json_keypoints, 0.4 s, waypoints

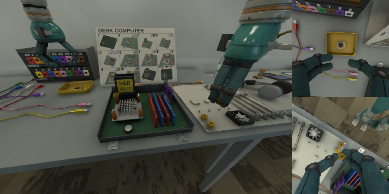R 368 -226 103, 1 -1 -100, -55 84 -1, 8, tips 0 -12 145, 12 13 146, -12 12 146. L 647 263 125, 9 1 -100, 6 -100 -1, 33, tips 0 26 130, 12 -24 131, -12 -25 131. Base. Head -8 33. Camera 196 -13 235, 83 -12 -54, -14 -99 0
{"right": {"points": [366.8, -225.3, 223.0, 375.3, -237.4, 103.2, 360.3, -214.4, 102.9], "thumb": [0.0, -12.3, 144.9], "index": [11.5, 12.9, 146.2], "middle": [-11.5, 11.8, 146.4]}, "left": {"points": [636.7, 261.6, 245.0, 649.0, 236.6, 125.2, 645.7, 289.9, 125.7], "thumb": [0.0, 26.0, 130.1], "index": [11.5, -24.5, 130.7], "middle": [-11.5, -24.6, 130.9]}, "base": [0.0, 0.0, 0.000], "head": [-0.141, 0.575]}

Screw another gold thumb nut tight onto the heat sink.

{"right": {"points": [383.1, -149.6, 223.4, 394.2, -152.0, 103.5, 374.5, -148.7, 103.3], "thumb": [0.0, 3.4, 137.4], "index": [11.5, 0.5, 140.7], "middle": [-11.5, -0.5, 140.8]}, "left": {"points": [637.0, 261.6, 245.1, 649.1, 236.8, 125.3, 645.7, 290.0, 125.8], "thumb": [0.0, 26.3, 130.1], "index": [11.5, -24.1, 130.8], "middle": [-11.5, -24.1, 130.8]}, "base": [0.0, -0.2, 0.000]}
